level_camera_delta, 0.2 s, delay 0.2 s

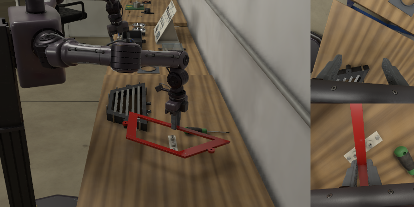R 100 751 1300, 0 100 0, 50 0 87, 18. L -173 625 1970, 19 98 4, 91 -19 37, 80. Base. Camera 845, 1 45 89, 100 -2 0

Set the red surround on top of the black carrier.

R461498591500531501483 L500500500500500500500 B500500500
